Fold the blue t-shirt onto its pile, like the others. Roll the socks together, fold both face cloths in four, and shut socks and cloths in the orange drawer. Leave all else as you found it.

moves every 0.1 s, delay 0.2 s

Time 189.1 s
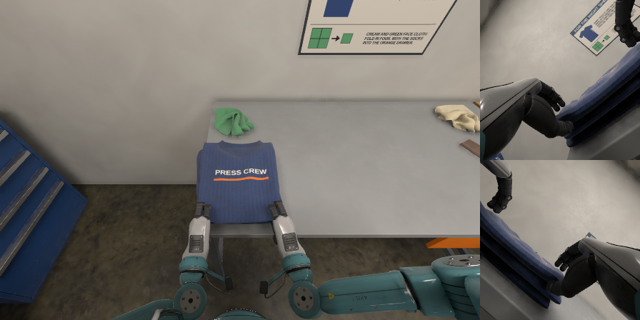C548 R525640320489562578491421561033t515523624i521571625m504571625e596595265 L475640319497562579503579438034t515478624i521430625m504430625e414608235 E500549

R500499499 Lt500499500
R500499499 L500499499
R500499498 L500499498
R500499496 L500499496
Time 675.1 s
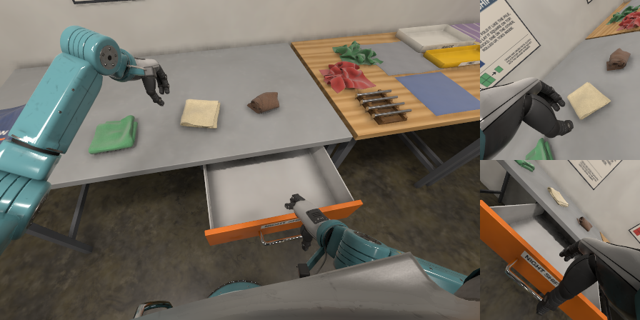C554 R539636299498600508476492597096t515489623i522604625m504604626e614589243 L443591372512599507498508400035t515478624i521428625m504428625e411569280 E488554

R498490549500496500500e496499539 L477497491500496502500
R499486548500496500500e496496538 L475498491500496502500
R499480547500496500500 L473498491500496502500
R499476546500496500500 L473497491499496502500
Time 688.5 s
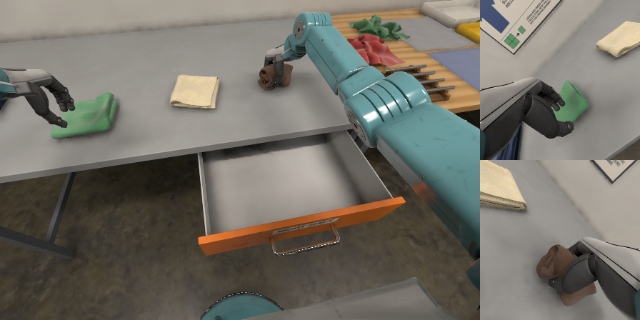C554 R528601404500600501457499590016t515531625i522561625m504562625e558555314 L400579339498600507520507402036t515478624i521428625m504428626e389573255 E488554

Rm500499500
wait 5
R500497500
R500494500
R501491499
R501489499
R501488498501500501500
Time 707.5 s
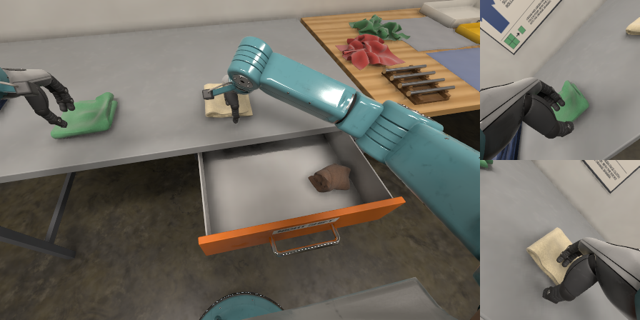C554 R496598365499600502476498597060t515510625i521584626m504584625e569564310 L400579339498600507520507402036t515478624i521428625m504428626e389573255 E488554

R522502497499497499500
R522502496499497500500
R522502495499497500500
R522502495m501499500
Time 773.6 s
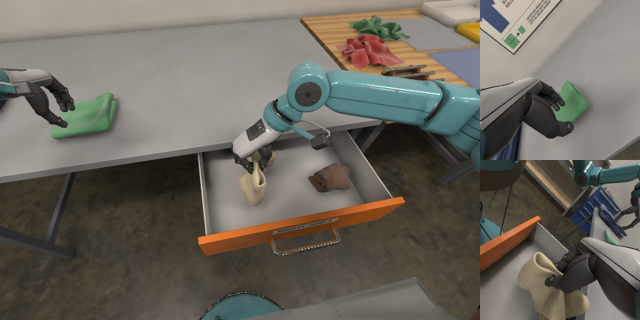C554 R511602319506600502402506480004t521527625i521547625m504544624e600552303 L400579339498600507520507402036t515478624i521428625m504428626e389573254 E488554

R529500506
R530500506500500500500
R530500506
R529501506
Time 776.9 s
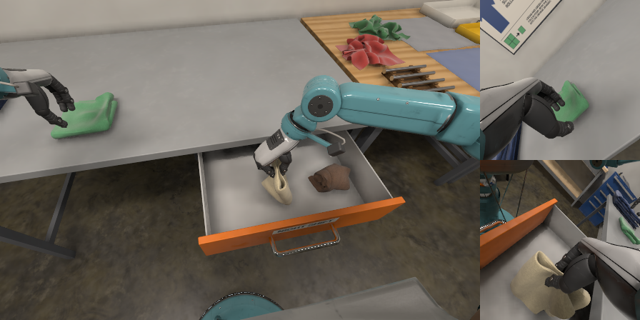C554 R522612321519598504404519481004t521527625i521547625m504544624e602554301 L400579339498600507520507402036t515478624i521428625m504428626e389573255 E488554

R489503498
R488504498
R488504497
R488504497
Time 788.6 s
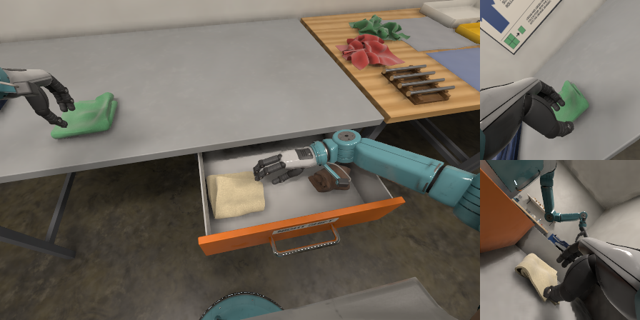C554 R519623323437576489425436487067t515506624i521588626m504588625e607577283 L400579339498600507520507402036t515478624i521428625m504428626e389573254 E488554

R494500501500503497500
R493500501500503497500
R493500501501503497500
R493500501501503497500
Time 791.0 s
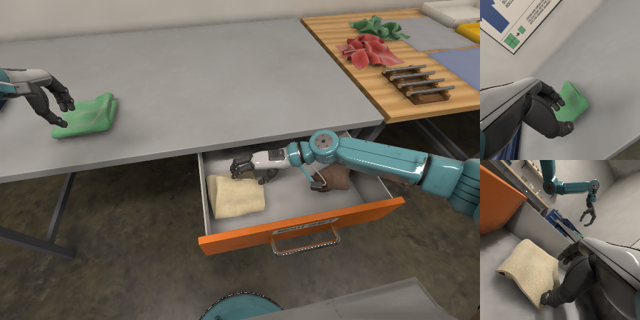C554 R506628326453588500412453501075t515501624i521591626m504591625e604574288 L400579339498600507520507402036t515478624i521428625m504428626e389573254 E488554

R500500500
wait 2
R500501500
R500503500
R500504500
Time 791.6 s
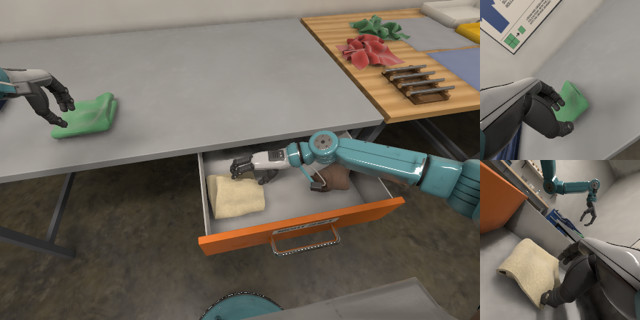C554 R506628326453589500411453501075t515501624i521591626m504591625e604575288 L400579339498600507520507402036t515478624i521428625m504428626e389573255 E488554

R500505500
R500505499
R500505499
R501504500
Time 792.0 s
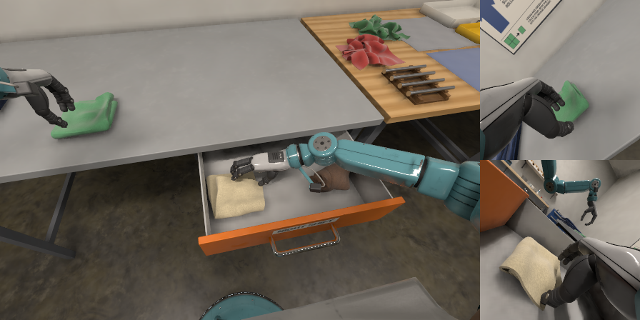C554 R506630326453589500411453501075t515502624i521591626m504591625e603576288 L400579339498600507520507402036t515478624i521428625m504428626e389573255 E488554

R501504500
R500504500
hold
Rt501497500
hold
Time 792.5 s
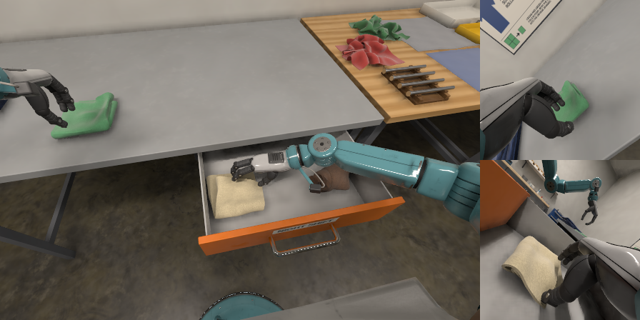C554 R507631326454589500411454501073t515504624i521591626m504591625e603576288 L400579339498600507520507402036t515478624i521428625m504428626e389573255 E488554

hold
R500504501t501496500
R500504502
R499504503
R499504505
R499504506t498495500
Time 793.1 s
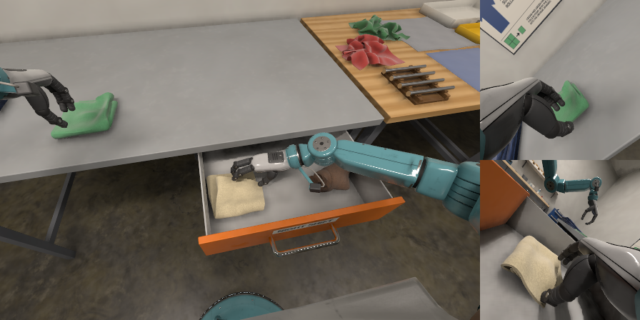C554 R507631327454589500411454501073t517503625i521591626m504591625e603576288 L400579339498600507520507402036t515478624i521428625m504428626e389573255 E488554

R499504506
R500504506t496494499 L500500501
R500504506
R499504506t496495499
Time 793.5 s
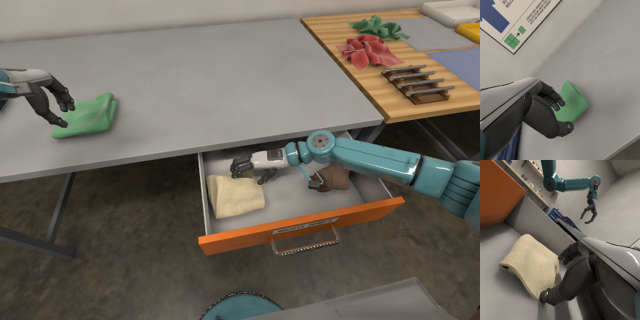C554 R506631329454589500411454501074t518503625i521591626m504591625e601576289 L400579339498600507520507402036t515478624i521428625m504428626e389573255 E488554

R499504505t496495499
R500504505t496495499
R500504506t496495499
R500503506
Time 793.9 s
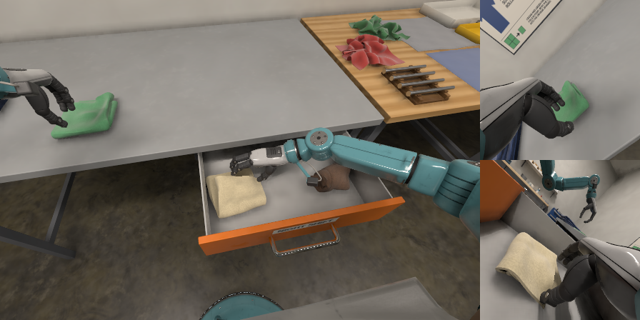C554 R506631331454589500411454501074t516502625i521591626m504591625e600577290 L400579339498600507520507402036t515478624i521428625m504428626e389573255 E488554

R500503506
R499503504t497495499
R499504503
R500504502
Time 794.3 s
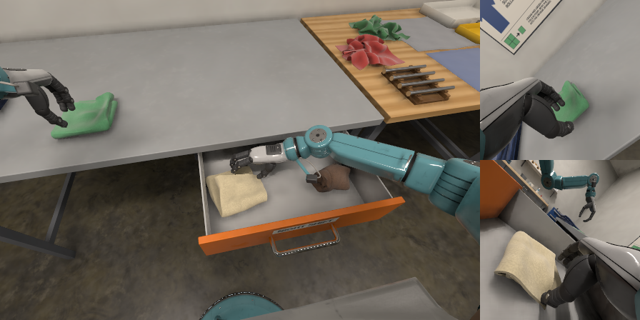C554 R506631334454589500411454501075t515502624i521591626m504591625e599577291 L400579339498600507520507402036t515478624i521428625m504428626e389573255 E488554

hold
hold
R501503499
R501503496t498495500e503499498
R502503493e505499497
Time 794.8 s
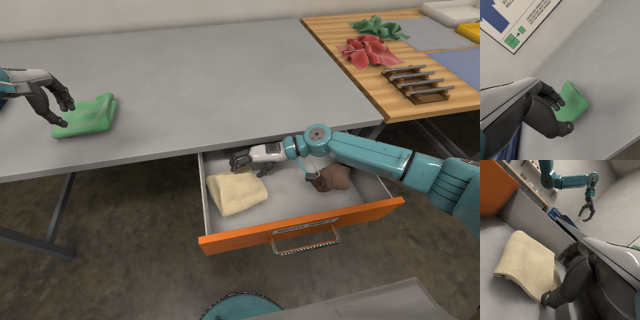C554 R506631334454589500411454501075t514502624i521591626m504591625e598577291 L400579339498600507520507402036t515478624i521428625m504428626e389573255 E488554

R502503492t501495500e505500496
R502503491500500501500
R502503490t504496500
R503503489t505496500
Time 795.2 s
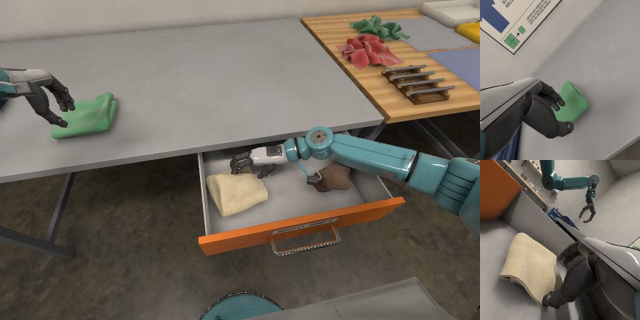C554 R506631331454589501411454501075t511501624i521591626m504591625e601576290 L400579339498600507520507402036t515478624i521428625m504428626e389573255 E488554

R502503490
R502503490t505497500
R502503490t505497500
R502503492
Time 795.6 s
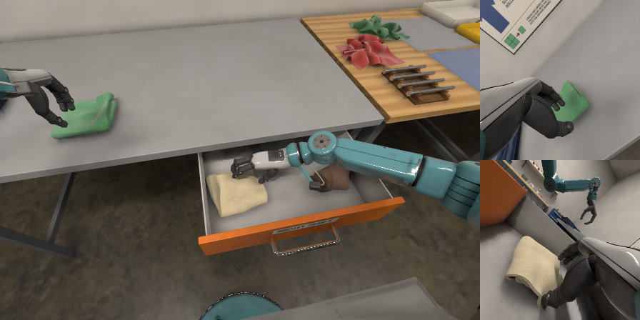C554 R507631327454589501411454501076t513501625i521591626m504591625e603576288 L400579339498600507520507402036t515478624i521428625m504428626e389573255 E488554

R501504494t504497499
Rt504498499
hold
R500503498
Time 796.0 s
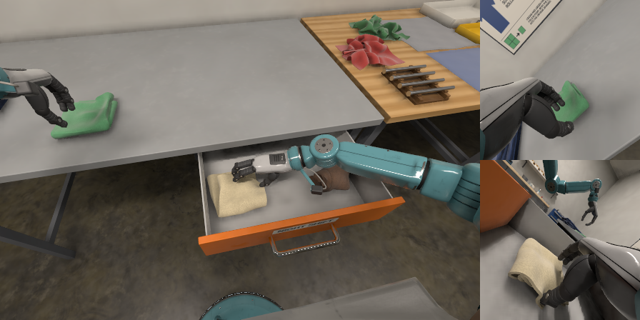C554 R507631325454589501411454501075t516501624i521591626m504591625e604576287 L400579339498600507520507402036t515478624i521428625m504428626e389573255 E488554

hold
Rt502497500
Rt501497500
R501500499t499506500i500495500m500494500
R501496499t499513500i500489500m500489500
R500492499500501500500t499513500i500489500m500488500
R500489500500502500500t499512500i500489500m500488500
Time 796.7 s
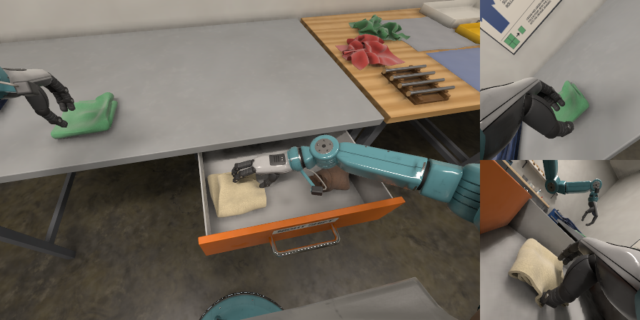C554 R508630325454589501411454501069t516504624i521588626m504588625e605575287 L400579339498600507520507402036t515478624i521428625m504428626e389573255 E488554

R500490500499506498500t500506500m500497500
R500492500498510496500t500508499i500494499m500497499
R501494499499512495500t500499500i500498500m500498500e508475510
R501496499499513495500t500502500i500497500m500495500e506468515
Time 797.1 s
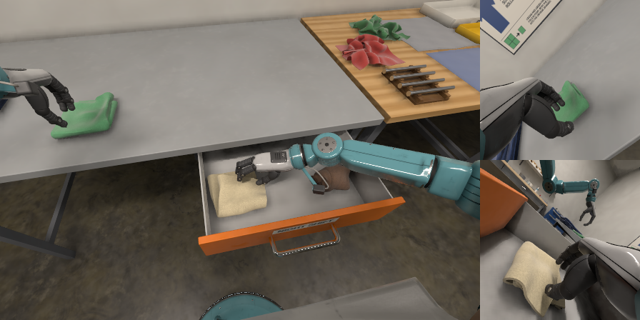C554 R508627325456590503411456507044t515518624i521576626m504577625e608571288 L400579339498600507520507402036t515478624i521428625m504428626e389573255 E488554

R502495498498511497500t500506500i500495500m500498500e503469514
R502495497498508498500t502522495i500486497m500494498e504487503
R502497498499507498500t500501500i500499500m500499500e505506492
R502499499499508498500i500504501
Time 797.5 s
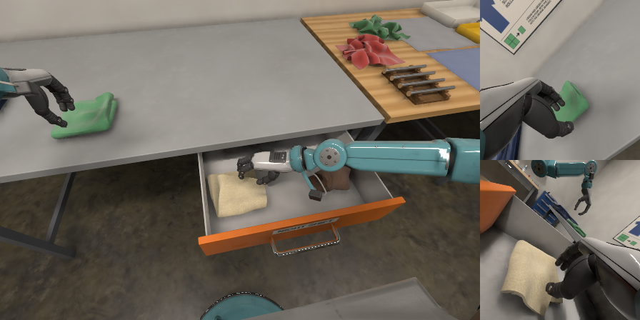C554 R509624324462592508411461522034t515523624i521570625m504573625e610560292 L400579339498600507520507402036t515478624i521428625m504428626e389573255 E488554

R503498500499509497500
R504498500499511496500
R505498500499513495500
R506499499499513495500
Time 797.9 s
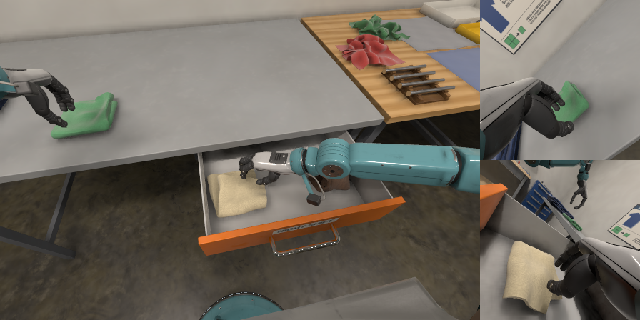C554 R510624324466593510412464532033t515523624i521571625m504572625e611566288 L400579339498600507520507402036t515478624i521428625m504428626e389573255 E488554

R506499499499513496500
R505499500499510497500
R503499500500506498500
R502500500500503499500
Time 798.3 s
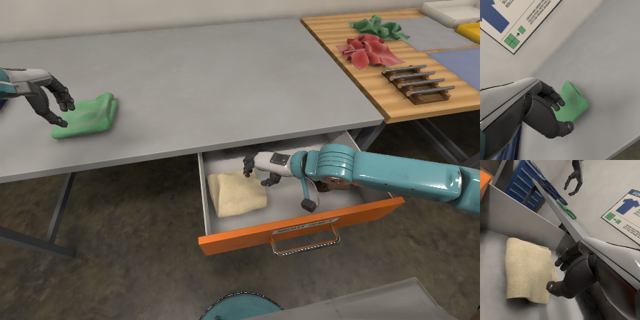C554 R513623324475596514418471550035t515522624i521572626m504572625e612573281 L400579339498600507520507402036t515478624i521428625m504428626e389573255 E488554

hold
hold
R500500503499503499500t500498500i500502500m500502500
R500501507498507498500t500496500i500504500m500503500
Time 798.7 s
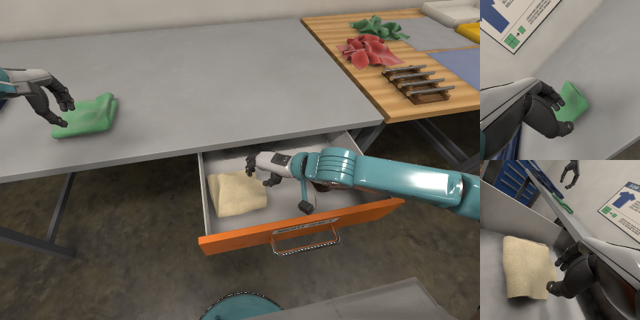C554 R513623324477596515420472554035t515522624i521572626m504572625e612574280 L400579339498600507520507402036t515478624i521428625m504428626e389573255 E488554

R500502509496511497500m500503500
R501502511496513496500
R500503511496514495500
R500504511495515495500
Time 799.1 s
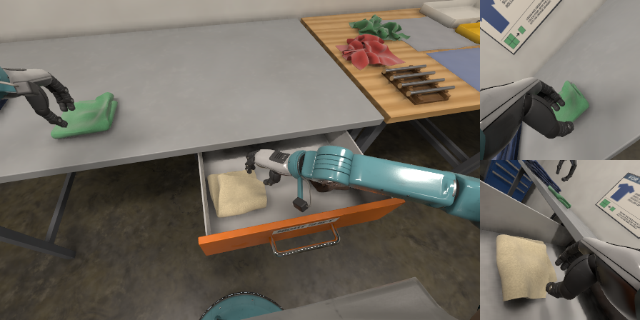C554 R514624327482597514426477564042t515519624i521575626m504575625e608577281 L400579339498600507520507402036t515478624i521428625m504428626e389573255 E488554

R500505509495515495500
R500506507496515496500
R500507504497513496500e485509505
R500509502497511496500e487507505
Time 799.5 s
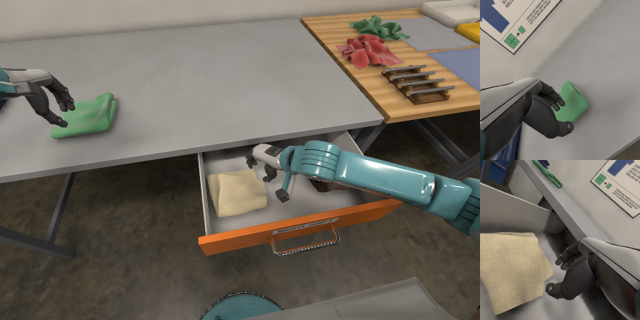C554 R514625331490599510438486578042t515518624i521575626m504575625e603581283 L400579339498600507520507402036t515478624i521428625m504428626e389573255 E488554

R500511502498507498500
R499514500
R500514499
R500512500
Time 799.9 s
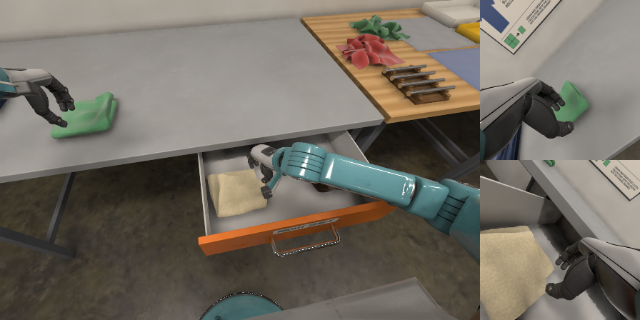C554 R514629332496600507452492587042t515518624i521575626m504575625e598585283 L400579339498600507520507402036t515478624i521428625m504428626e389573255 E488554

R500510500
R500508500
R500506500
R500504500
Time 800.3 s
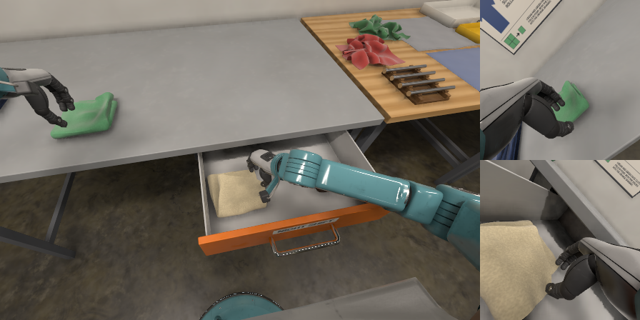C554 R514634332496600507451492587042t515518624i521575626m504575625e597587282 L400579339498600507520507402036t515478624i521428625m504428626e389573255 E488554

Rt500500501
hold
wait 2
R500504500498500499500
R500504500497500498500
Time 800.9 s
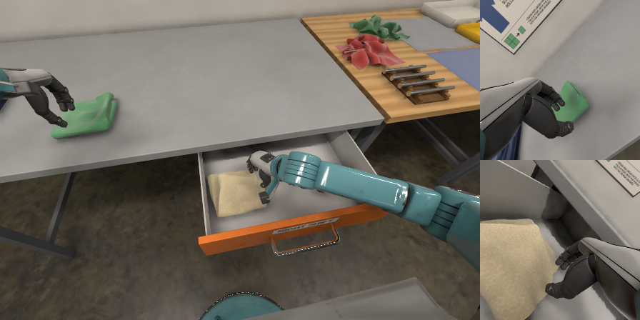C554 R514635332496600507451492587042t515518625i521575626m504575625e597587282 L400579339498600507520507402036t515478624i521428625m504428626e389573255 E488554

hold
R501503500499500499500
Rt501500500
hold
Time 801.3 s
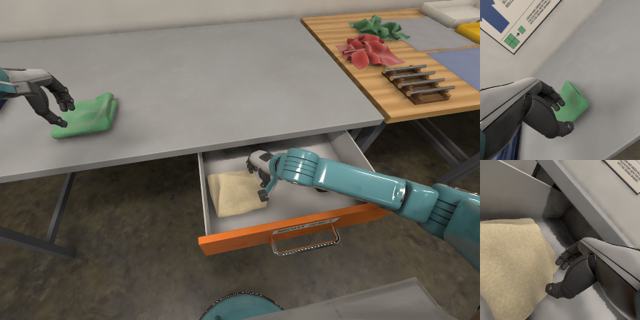C554 R514635332498600504451495587042t515518625i521575626m504575625e596586283 L400579339498600507520507402036t515478624i521428625m504428626e389573255 E488554

Rt501504500i500497500m500497500
Rt500509500i500491500m500492500
Rt500506500i500493500m500494500
Rt501516497i500490498m500495499
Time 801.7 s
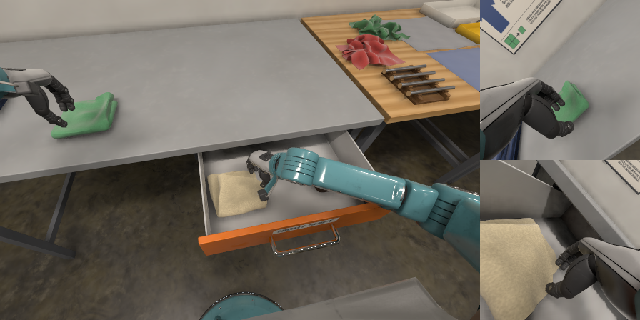C554 R514635332498600504451496587036t515521625i521573626m504572625e596586283 L400579339498600507520507402036t515478624i521428625m504428626e389573255 E488554

Rt503530490i499481494m500491497
Rt504538483i499475490m501487495
Rt503528486m501488496
Rt503520490i500484494m500493498
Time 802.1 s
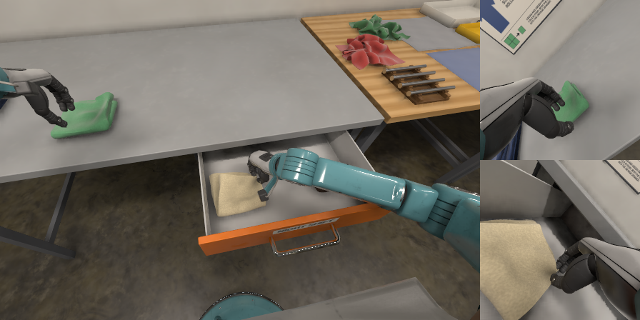C554 R514636332498600504451496587003t516542620i520559623m504561622e596587283 L400579339498600507520507402036t515478624i521428625m504428626e389573255 E488554

R500501500t503515493i500486495m500499500
Rt502511496i499488497m500501502
Rt501506499i499491498m500503503
Rt501502500i499493499
Rt501500501i500495499m500502502
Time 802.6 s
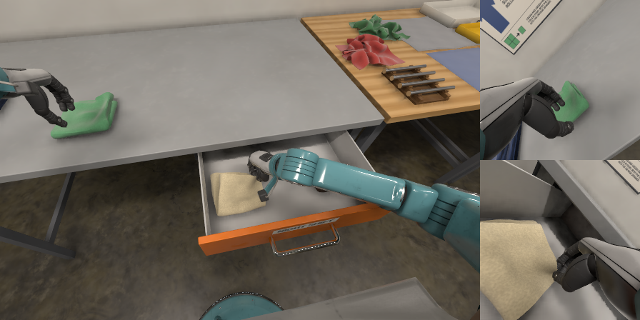C554 R514636332498600504451496587000t515543621i521560624m505557623e596587283 L400579339498600507520507402036t515478624i521428625m504428626e389573255 E488554

Rt501498501i500496499
Rt501497501i500497500m500502501
Rt501497501i500498500
Rt500497501i500499500
hold
Rt500498501i500501500
Rt500498501m500501501
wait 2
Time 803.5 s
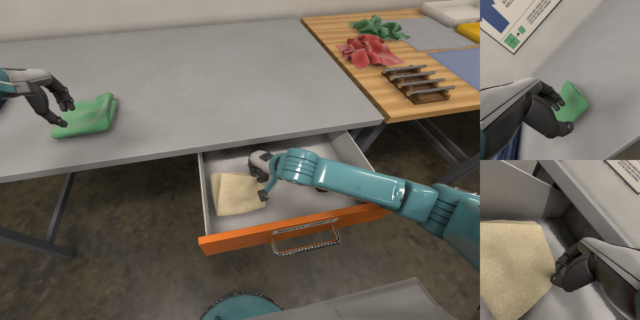C554 R514635332498600504451496587009t515536624i521559624m505560625e596587283 L400579339498600507520507402036t515478624i521428625m504428626e389573255 E488554

hold
R500500500
R500498500
R500496500
R501493500500499500500
R501491499501499501500t500499500
R501490499502499501500
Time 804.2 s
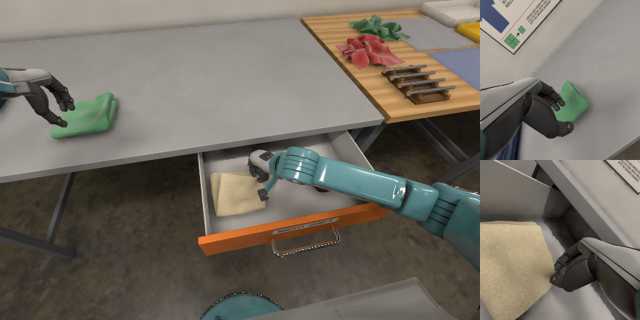C554 R514634332498600504451496587009t515536624i521559625m505560625e597586284 L400579339498600507520507402036t515478624i521428625m504428626e389573255 E488554

R502489498502498501500
R504487498503496502500
R505486497503494502500
R508486497503492503500t500495501i500504501m500503500
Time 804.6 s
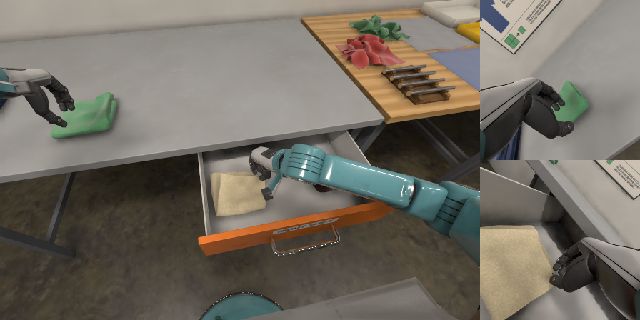C554 R515629331496600507448492585010t515535624i521559625m505560625e600584283 L400579339498600507520507402036t515478624i521428625m504428626e389573255 E488554

R512485499504489503500
R518484499505487504500t500496500
R520483499505487504500
R518487498503490503500
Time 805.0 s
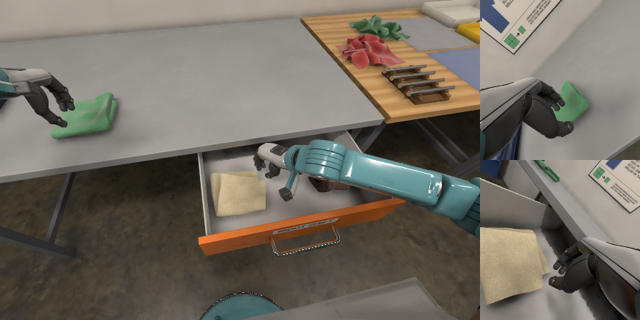C554 R520622330490599512436484575018t515531625i521563626m505563625e609577281 L400579339498600507520507402036t515478624i521428625m504428626e389573255 E488554

R512490499502494502500
R507495500501497501500
hold
hold
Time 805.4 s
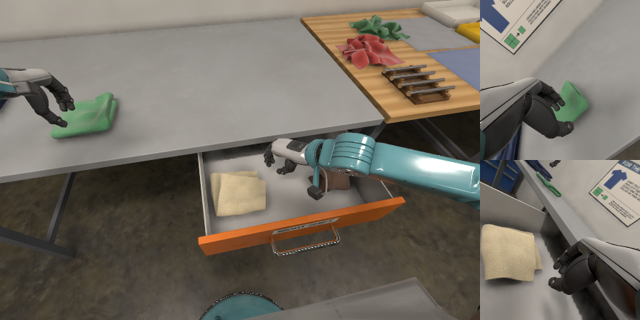C554 R525618330485598515429479568018t515530624i521563626m505563625e617569278 L400579339498600507520507402036t515478624i521428625m504428626e389573255 E488554

hold
R496501498500502498500t500495500i500506500m500506500
R492502497501506497500t500489500i500511500m500511500
R488503496502509495500t500484500i500516500m500516500
